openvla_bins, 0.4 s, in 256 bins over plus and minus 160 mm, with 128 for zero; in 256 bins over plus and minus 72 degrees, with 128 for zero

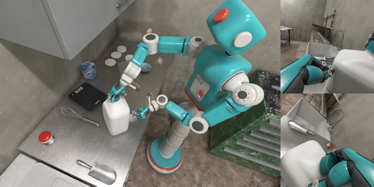R -107 22 720, -7 61 79, -85 38 -37, 63, tips 10 -8 81, 14 64 83, 2 70 83, -8 70 80, -18 69 67. L -40 98 756, -92 2 38, 23 -76 61, 0, tips 9 -32 81, 16 -30 82, 2 -32 83, -8 -32 80, -18 -33 73. Camera 1748, 7 -61 -79

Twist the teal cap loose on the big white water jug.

118 129 126 127 134 136 246 128 128 128 129 128 128 128 128 128 128 128 128 128 128 128 128 129 127 128 128 128 0 128 128 128 128 128 128 128 128 128 128 128 128 128 128 128
